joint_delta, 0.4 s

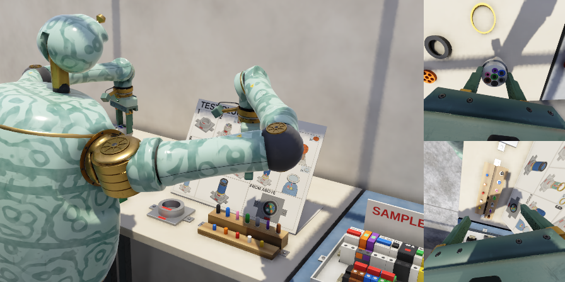R joints 116 53 -91 111 -117 121 -116, 455 -245 202, -1 0 -100, 72 69 -1, 110. L joints 98 60 -89 77 123 -108 49, 550 441 88, 0 1 -100, 4 100 1, 50. Torso joints 279. Base. Camera -456 -1060 748, 64 67 -37, 73 -69 2

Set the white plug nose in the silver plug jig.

L531497487684528477643490 B500500500
